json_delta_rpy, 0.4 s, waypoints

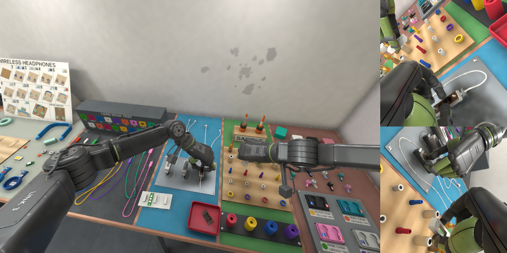R 487 -216 89, 47 -16 -87, 33 94 1, 6, tips 15 32 125, 16 60 126, 6 45 63, -10 43 56, -22 42 51. L 484 -56 21, 1 -3 -100, 20 98 -3, 2, tips 18 -33 107, 19 -56 108, 7 -44 69, -10 -40 61, -21 -40 55. Base. Camera 119 -2 585, 74 -1 -67, -1 -100 0

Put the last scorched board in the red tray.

{"right": {"position": {"x": 0.0, "y": 0.5, "z": 0.1}, "rotation": {"roll": -0.2, "pitch": 0.1, "yaw": 0.4}, "grip": 0.00, "thumb": {"thumb_x": 1.1, "thumb_y": 11.1, "thumb_z": -3.1}, "index": {"index_x": 0.7, "index_y": -10.3, "index_z": -3.2}, "middle": {"middle_x": 0.0, "middle_y": 0.0, "middle_z": -0.1}, "ring": {"ring_x": -0.2, "ring_y": 0.3, "ring_z": -0.1}, "little": {"little_x": 0.7, "little_y": -1.0, "little_z": 0.6}}, "left": {"position": {"x": -0.2, "y": 0.0, "z": 6.4}, "rotation": {"roll": 0.0, "pitch": 0.4, "yaw": -0.5}, "grip": 0.00, "thumb": {"thumb_x": 0.1, "thumb_y": -3.2, "thumb_z": -2.0}, "index": {"index_x": 0.4, "index_y": 3.4, "index_z": -2.1}, "middle": {"middle_x": 0.0, "middle_y": 0.0, "middle_z": -4.4}, "ring": {"ring_x": 0.0, "ring_y": -0.4, "ring_z": -2.7}, "little": {"little_x": 0.0, "little_y": 0.1, "little_z": -1.9}}, "base": {"forward": 0.2, "left": -0.2, "turn_left": 0.0}}
